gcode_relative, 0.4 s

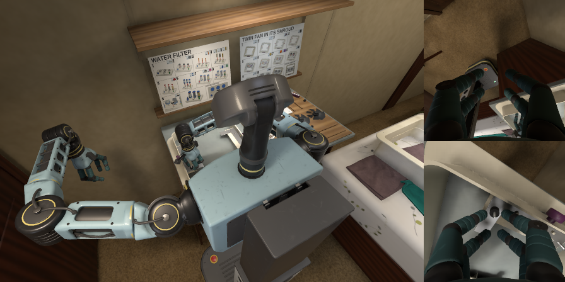R 415 61 49, 4 -8 -100, 89 45 0, 21, tips 18 -18 131, 19 19 131, -19 12 129, -19 -14 129. L 453 445 178, -9 -15 -98, 86 -50 0, 33, tips 18 25 131, 19 -25 131, -19 -25 131, -19 25 131. Base. Camera -188 204 828, 64 -27 -72, -44 -90 -6

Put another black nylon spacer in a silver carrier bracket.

T1 G91 G1 X8.5 Y-21.8 Z28.5 A0.0 B0.3 C-1.2 S22.6
T1 M100 (middle) 0.0 2.5 1.0
T1 M100 (ring) 0.0 -2.4 1.0
T2 G91 G1 X0.0 Y0.0 Z0.0 A0.0 B0.0 C0.0 S32.6
